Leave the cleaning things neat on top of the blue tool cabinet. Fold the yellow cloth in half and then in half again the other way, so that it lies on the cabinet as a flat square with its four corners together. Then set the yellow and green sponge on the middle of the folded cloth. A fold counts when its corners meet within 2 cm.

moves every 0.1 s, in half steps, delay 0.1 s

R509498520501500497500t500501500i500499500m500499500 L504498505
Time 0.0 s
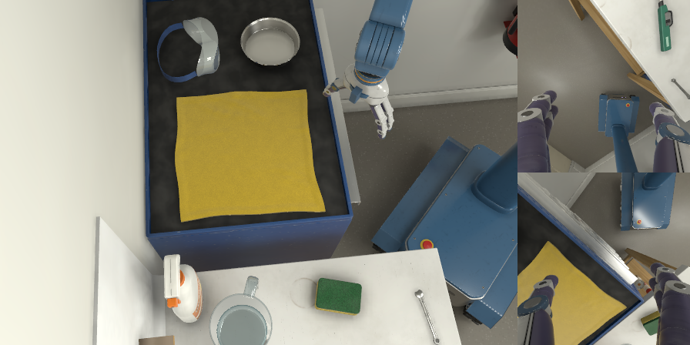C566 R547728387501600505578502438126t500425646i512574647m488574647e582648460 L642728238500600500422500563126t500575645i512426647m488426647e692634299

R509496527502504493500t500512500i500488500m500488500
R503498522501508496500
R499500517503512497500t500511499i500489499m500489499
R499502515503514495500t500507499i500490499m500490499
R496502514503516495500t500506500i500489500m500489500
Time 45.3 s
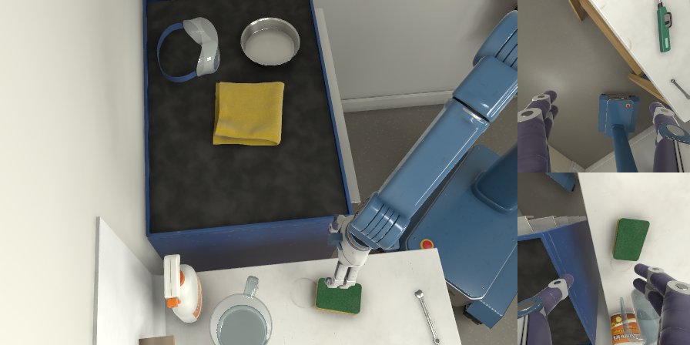C566 R535747312482598501496500400086t500448646i512551647m488550647e596648368 L641727237500600499422500563126t500575645i512426647m488426647e692634299

R537568477499512498500
R534564493501508497500
R532556506503504497500
R531546517505502496500
R527536525505502496500
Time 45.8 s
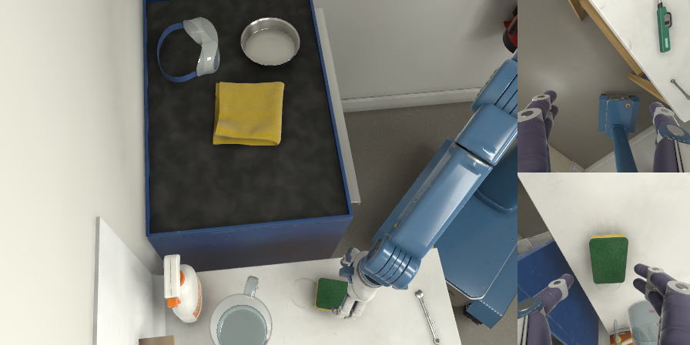C566 R540761301481598501485498401086t500448646i512551647m488550647e598663360 L641727237500600499423500563126t500575645i512426647m488426647e692634299

hold
R527522535
hold
hold
R529534537
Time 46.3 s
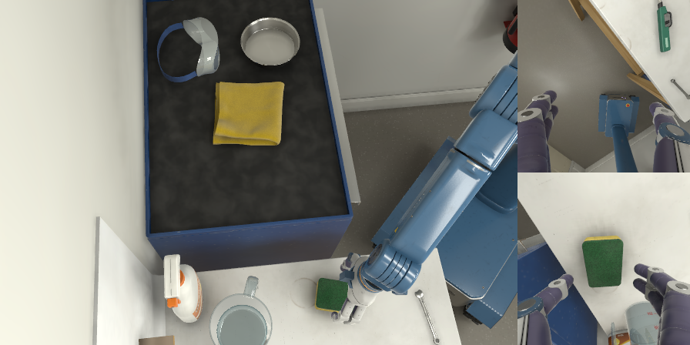C566 R540762299481598500484497401086t500448646i512551647m488550647e599665360 L641727237500600500422500563126t500575645i512426647m488426647e692634299

R529546535507500496500
R529556537
R530560539
R530556540
R530550540
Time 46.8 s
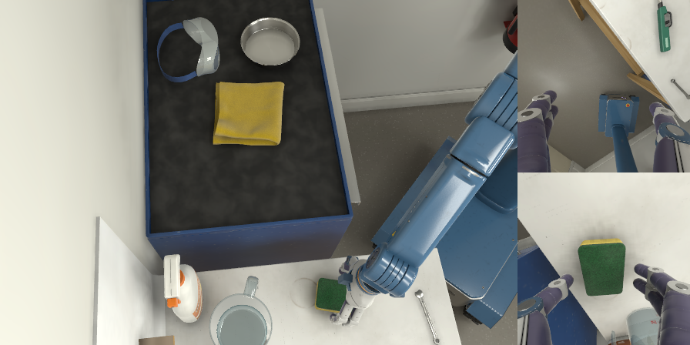C566 R540768299480598499484496401086t500448646i512551647m488550647e598670359 L641727237500600500422500563126t500575645i512426647m488426647e692634299

R531544542
R534540544
hold
R534528544510502492500
R534526544
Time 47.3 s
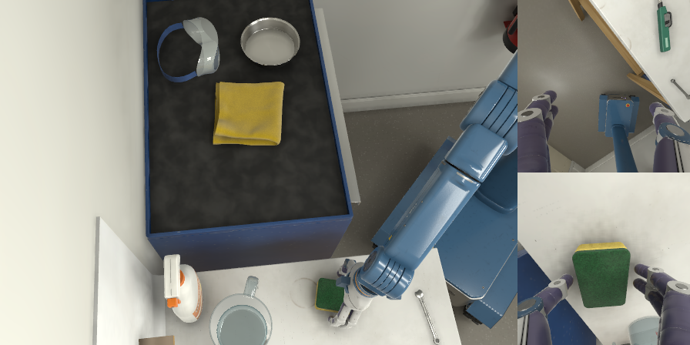C566 R540773299480598499484496401086t500448646i512551647m488550647e598674359 L641727237500600500422500563126t500575645i512426647m488426647e692634299

hold
hold
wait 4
R536526549
hold
hold
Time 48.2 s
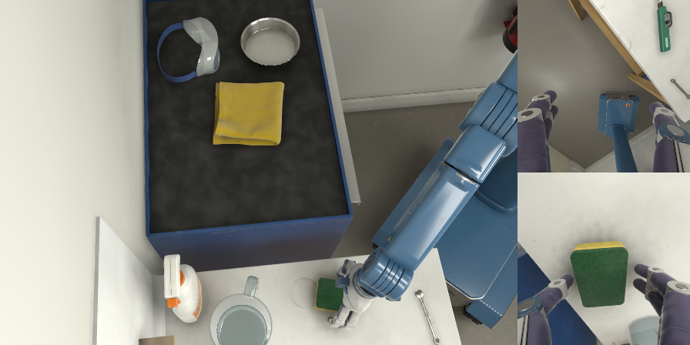C566 R539772298480598499483496401086t500448646i512551647m488550647e598675359 L641727237500600500422500563126t500575645i512426647m488426647e692634299

hold
Rt500515500i500488500m500489500
hold
Ri500488500m500489500
Rt500504500i500495500m500495500
Rt500503500i500495500m500495500
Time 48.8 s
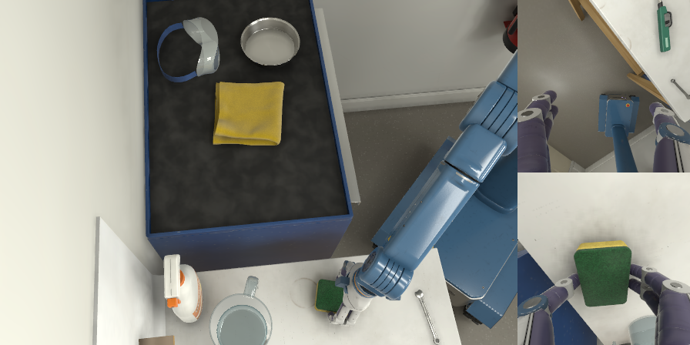C566 R539772298480598499483496401063t500461646i512540647m488541647e598675359 L641727237500600500422500563126t500575645i512426647m488426647e692634299

Rt500505499
Rt500517496i500487498m500487498
Rt500526493i500480496m500480496
Rt500520495i500483497m500484497
Rt500512498i500488499
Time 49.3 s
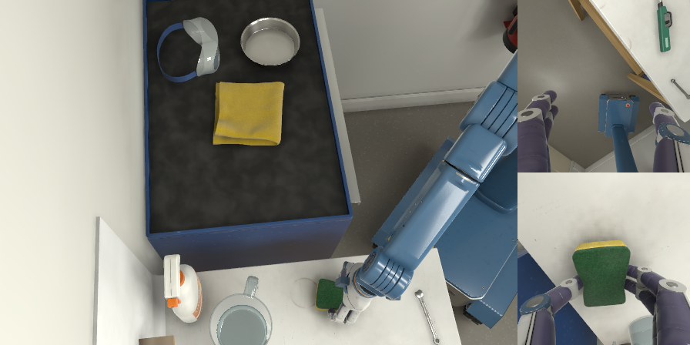C566 R539772298480598499483496401045t500470644i512532646m488532646e598675359 L641727237500600500422500563126t500575645i512426647m488426647e692634299

Rt500506500i500493500m500493500
Rt500503500i500495500m500495500
Rt500502500i500496500m500497500
Rt500502500i500497500m500498500
R534512545509498495500t500502500i500498500m500498500
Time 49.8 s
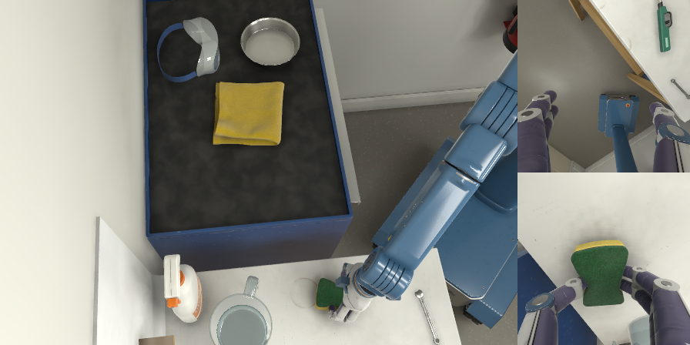C566 R539772298480598499483496401038t500473645i512528646m488528646e598675359 L641727237500600500422500563126t500575645i512426647m488426647e692634299

R530488547t500502500m500498500
R528460545506500494500m500498500
R526442546506500494500t500503500i500498500
R521432550
R514426554507500496500
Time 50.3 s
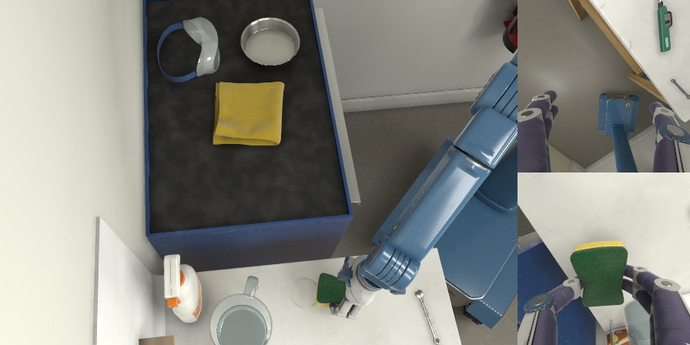C566 R538759299479598497484494401044t500469646i512530647m488530647e599661361 L641727237500600500422500563126t500575645i512426647m488426647e692634299

R499432568505498496500t500504499i500497499 L504500507
R484450585505496496500m500497499
R470466599504496499500
R466486606504496499500
R463494609504496499500
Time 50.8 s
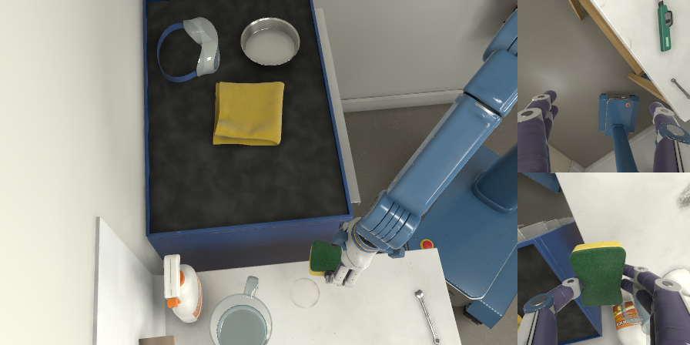C566 R533740313478598496487493401046t500468646i512531647m488531647e596641372 L641727237500600500422500563126t500575645i512426647m488426647e692634299

R461490604502496499500
R457486603503496501500
R457484603
R457486603503498501500
R457488605503496501500
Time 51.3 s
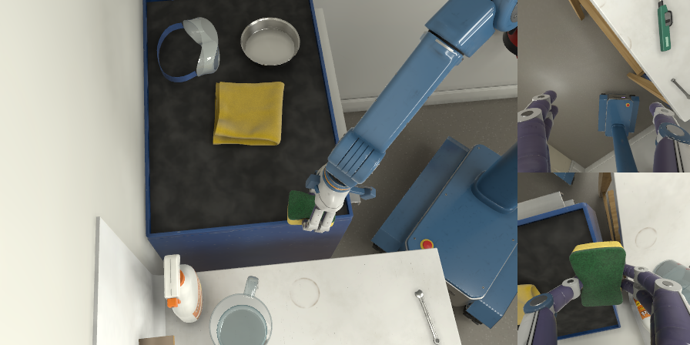C566 R522738339480598496492494401046t500468646i512531647m488531647e586634393 L641727237500600500422500563126t500575645i512426647m488426647e692634299

R457492605
R456494608503498503500
R456496608t500504499
R457498609503498501500
R459500611503498501500
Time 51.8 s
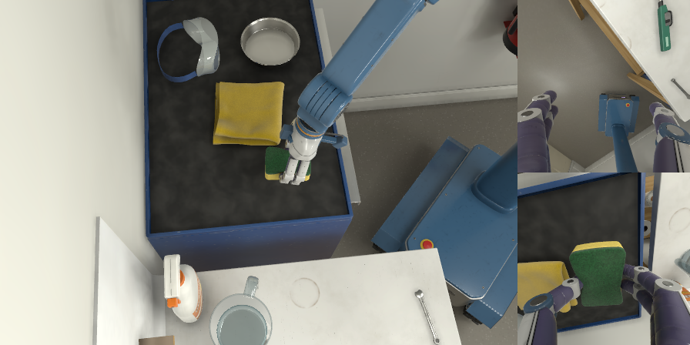C566 R510737364479598495496494400046t500468646i512531647m488531647e578636417 L641727237500600500422500563126t500575645i512426647m488426647e692634299

R459500611503498501500
R461498610m500497500
R461498610503498501500
R465506604503498501500
R469516597503498501500
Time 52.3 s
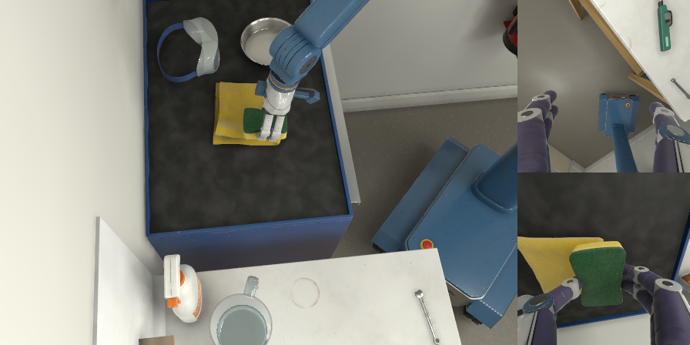C566 R499739390480598494500493400047t500467646i512531647m488531647e575645438 L641727237500600500422500563126t500575645i512426647m488426647e692634299

R479524577
R489532556
R498530537
R504526524
R508518518
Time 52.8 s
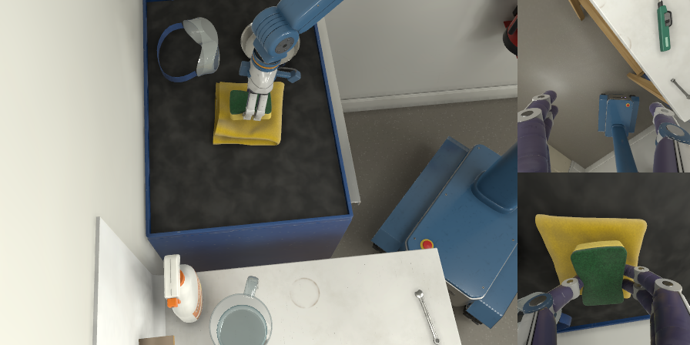C566 R491747405480598494502494400047t500467646i512531647m488531647e573654443 L641727237500600500422500563126t500575645i512426647m488426647e692634299

R510514518
R511506515
hold
hold
hold
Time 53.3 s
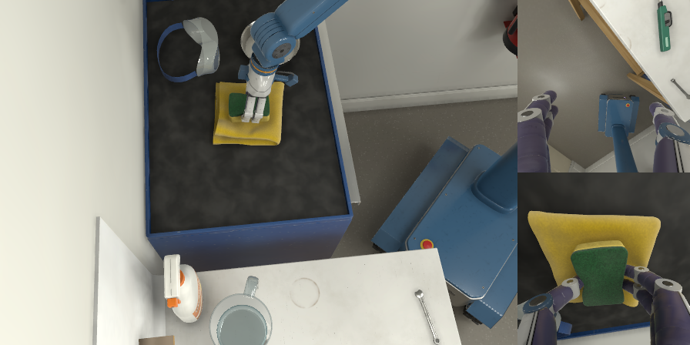C566 R490752406479598494501494400047t500467646i512531647m488531647e572656441 L641727237500600500422500563126t500575645i512426647m488426647e692634299

hold
hold
R512492511
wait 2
R512494511
Rt500501500i500500499m500500499
Rt500494500i500507500m500507500
Rt500487500i500513500m500513500
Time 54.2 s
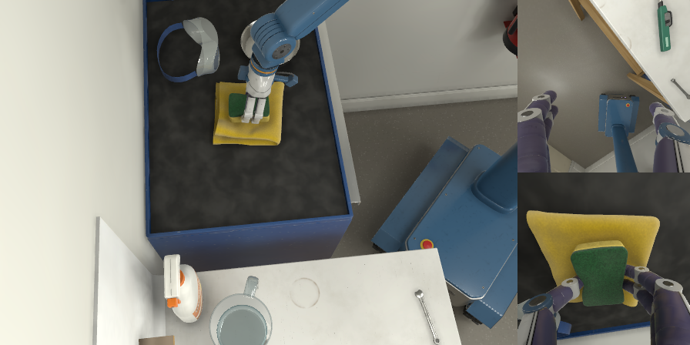C566 R490752406479598494501494400049t500466646i512532647m488532647e572655440 L641727237500600500423500563126t500575645i512426647m488426647e692634299

Rt500488499i500513499m500513499
Rt500490499i500510499
Rt500496499i500505499
Rt500499500i500501500m500501500
R513492513
R513478513502502499500
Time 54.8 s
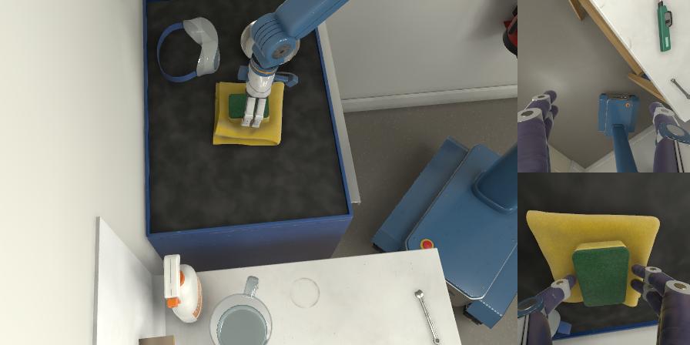C566 R490752406479598494501494400077t500453645i512546646m488546646e572655440 L641727237500600500422500563126t500575645i512426647m488426647e692634299

R513460513503502497500
R517442513504500494500
R523430513504500492500
R536424513504502492500
R549424515506502492500
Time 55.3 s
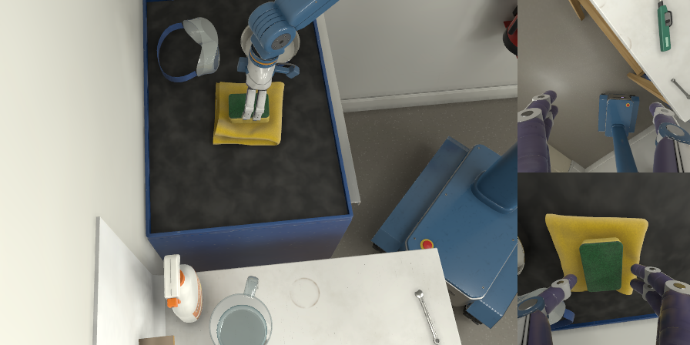C566 R491742406482598496502496400076t500453646i512546646m488546646e573652443 L641727237500600500422500563126t500575645i512426647m488426647e692634299

R559432518505502490500
R564442521505502490500
R559454520504502492500
R553464520504502492500
R545474521
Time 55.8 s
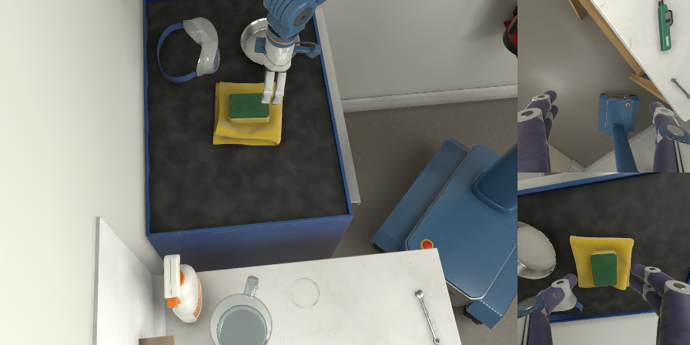C566 R503726406488599499501499400076t500453646i512546646m488546647e579649455 L641727237500600500423500563126t500575645i512426647m488426647e692634299

R536480520503500495500
R527488518503500495500
hold
hold
R514496516
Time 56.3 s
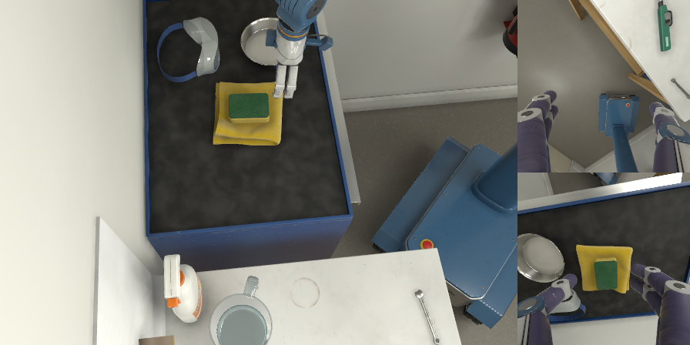C566 R508722407491600501501501400076t500453646i512546646m488546647e581651459 L641727237500600500422500563126t500575645i512426647m488426647e692634299

hold
hold
hold
hold
hold
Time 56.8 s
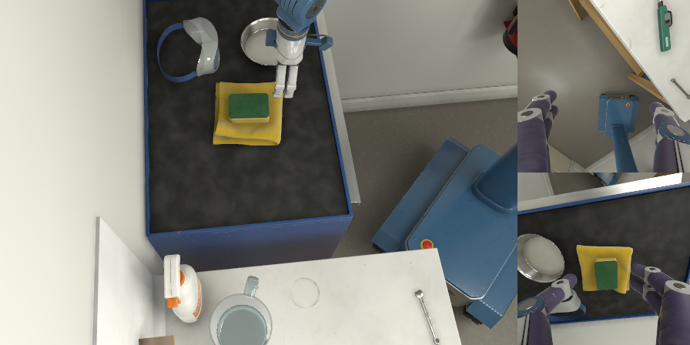C566 R508722407491600501501501400076t500453646i512546646m488546647e581650459 L641727237500600500422500563126t500575645i512426647m488426647e692634299

hold
hold
hold
hold
hold
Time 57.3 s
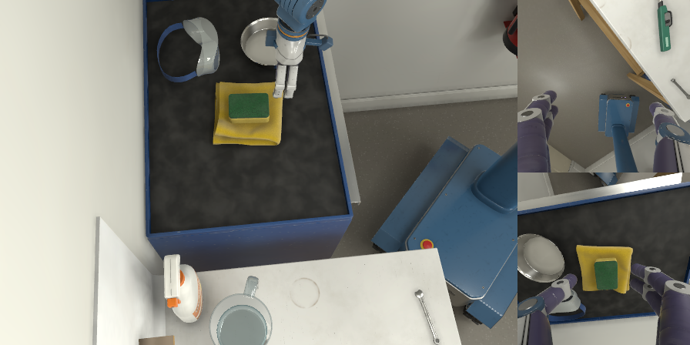C566 R508722407491600501501501400076t500453646i512546646m488546647e581650459 L641727237500600500422500563126t500575645i512426647m488426647e692634299

done
